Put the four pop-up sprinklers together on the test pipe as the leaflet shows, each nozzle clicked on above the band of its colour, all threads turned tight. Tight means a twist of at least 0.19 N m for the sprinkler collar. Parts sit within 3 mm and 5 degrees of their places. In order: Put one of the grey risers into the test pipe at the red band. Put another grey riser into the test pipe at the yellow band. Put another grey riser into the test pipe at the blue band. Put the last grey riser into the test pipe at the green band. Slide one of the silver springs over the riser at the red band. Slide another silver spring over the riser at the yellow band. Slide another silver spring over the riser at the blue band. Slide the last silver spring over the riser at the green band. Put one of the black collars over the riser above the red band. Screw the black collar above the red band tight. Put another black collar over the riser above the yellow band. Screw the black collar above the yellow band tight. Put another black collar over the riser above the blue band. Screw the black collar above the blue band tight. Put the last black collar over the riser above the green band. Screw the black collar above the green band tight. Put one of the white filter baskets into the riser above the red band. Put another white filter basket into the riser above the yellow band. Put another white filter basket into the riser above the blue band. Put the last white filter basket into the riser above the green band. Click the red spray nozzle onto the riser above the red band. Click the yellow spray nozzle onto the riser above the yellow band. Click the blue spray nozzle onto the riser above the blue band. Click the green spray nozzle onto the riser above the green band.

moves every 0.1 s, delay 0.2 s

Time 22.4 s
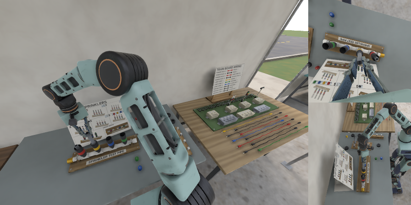C538 R406623340500600500434500425018e483522310

R500525500
R500530500
R500530500
R500527500
R500520500
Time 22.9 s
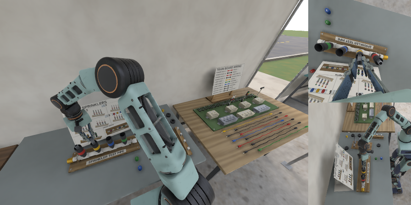C538 R406638340501600500434500425018e479527313

R500512500
R500505500
hold
hold
R500500500500500500524
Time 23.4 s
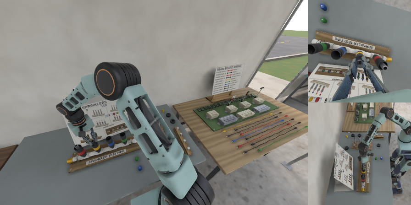C538 R405644340500600500434500425018e477529315

hold
hold
hold
hold
hold
R500496500
